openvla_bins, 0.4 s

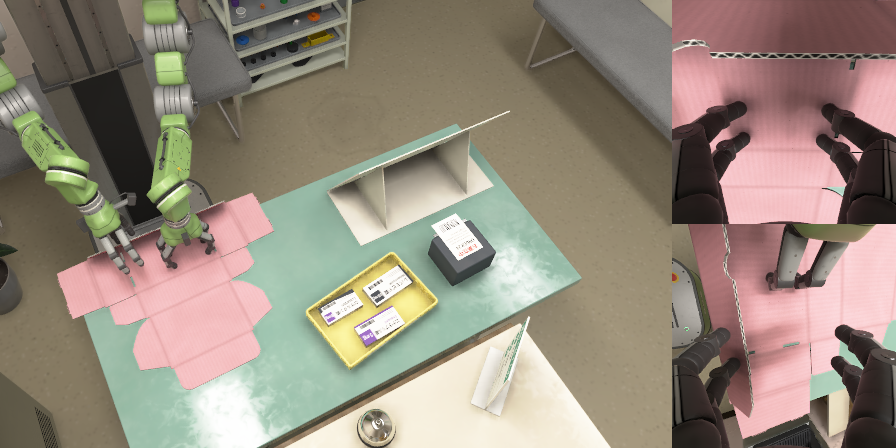R -498 62 1520, 29 68 68, 40 55 -73, 105, tips 19 -62 146, 18 59 147, -18 60 147, -18 -58 148. L -370 70 1595, -3 54 84, 89 -37 27, 75, tips 18 45 147, 18 -46 147, -18 -45 147, -18 44 146. Base. Camera 2266, 3 -53 -85

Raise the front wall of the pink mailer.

103 94 119 170 121 123 210 128 128 128 128 128 128 128 128 128 128 126 127 128 128 128 128 128 128 154 128 128 128 128 128 128 128 128 128 128 128 128 128 128 128
